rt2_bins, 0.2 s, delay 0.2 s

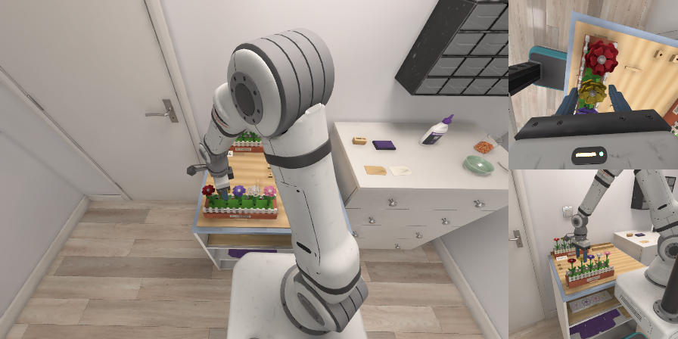R 393 284 175, 0 -1 -100, 95 32 0, 58. Base. Head 2 51. Camera 0 152 793, 63 2 -78, 3 -100 0

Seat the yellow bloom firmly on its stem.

0 128 128 137 128 128 128 122 128 128 128 128 128
